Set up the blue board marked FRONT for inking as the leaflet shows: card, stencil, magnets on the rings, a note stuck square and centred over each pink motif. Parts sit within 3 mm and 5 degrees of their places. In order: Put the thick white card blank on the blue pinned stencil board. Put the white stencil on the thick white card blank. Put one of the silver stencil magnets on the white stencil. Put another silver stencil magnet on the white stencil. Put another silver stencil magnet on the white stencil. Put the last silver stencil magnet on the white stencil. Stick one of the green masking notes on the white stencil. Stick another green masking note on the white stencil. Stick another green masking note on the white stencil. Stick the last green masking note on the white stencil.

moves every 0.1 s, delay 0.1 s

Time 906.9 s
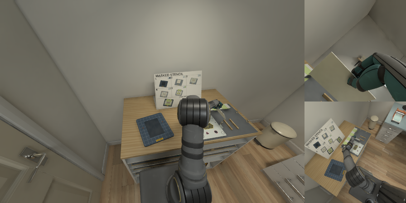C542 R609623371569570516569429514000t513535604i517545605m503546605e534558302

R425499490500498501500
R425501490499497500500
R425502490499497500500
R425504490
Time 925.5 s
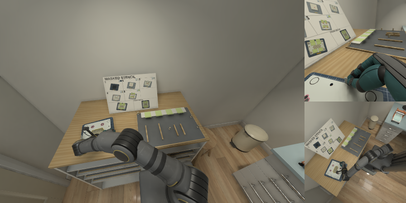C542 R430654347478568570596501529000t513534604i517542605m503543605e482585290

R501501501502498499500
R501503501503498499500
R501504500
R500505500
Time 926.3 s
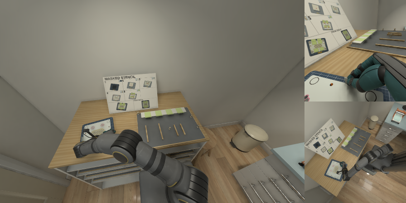C542 R430656347477566572595499531000t513534604i517542605m503543605e481587290

hold
hold
Rt503520491i499487494m500493497
Rt501507497i500495498m500498499
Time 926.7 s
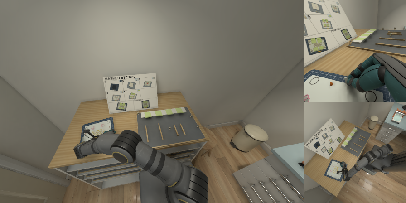C542 R430657347477566572595499531000t513534604i517542605m503543605e481587290

Rt500499500i500501500m500501500
Rt500499500i499501500
Rt500499500i499502500m500502500
Rt500498500i500502500m500502500
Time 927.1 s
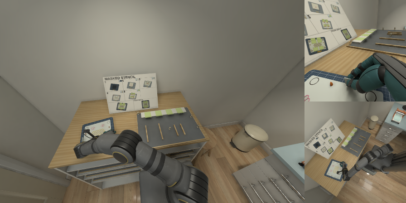C542 R430657347477566572595499531000t513531604i517544606m503544605e481587290

Rt501495500i500508500m500507500
Rt500491500i500513500m500510500
R501500501t500493500i500510500
Rt500496500
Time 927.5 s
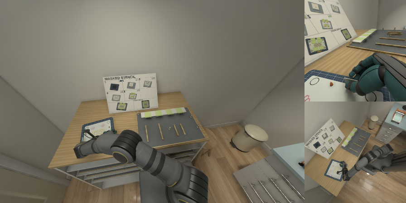C542 R430657347477566572595499531015t513525604i517553606m503552605e481587290

hold
hold
R501498500
R502492498
R502485496
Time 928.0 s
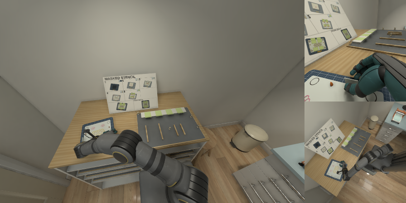C542 R430657347477566572595499531020t513523604i517556606m503555605e481587290

R503479494
R503476493
R504476493
R503479494
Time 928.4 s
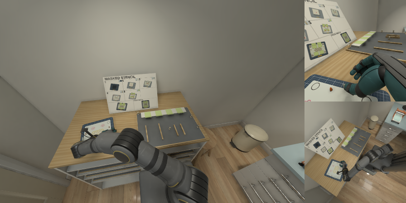C542 R431650345477566572595499531020t513523604i517556606m503555605e483583289

R502486496
hold
R501498500
hold
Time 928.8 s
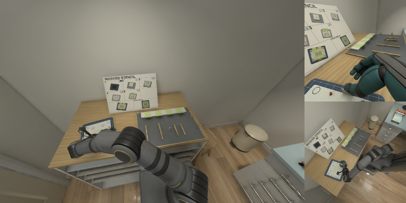C542 R431646343477566572595499531020t513523604i517556606m503555605e485579288

hold
Rt500499500i500501500
Rt500492502i500510502m501495497
Rt500480502i498521501m501483480
Rt500472500i496527499m502481466
Rt500475497i496523496m501490469
Ri498513497m501498478
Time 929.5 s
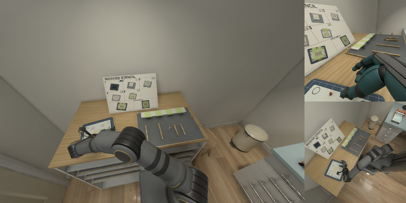C542 R431646343477566572595499531046t513500606i515581606m504536578e485579288

Rt500493498i499505498
Rm500500495
Rm500500498
hold
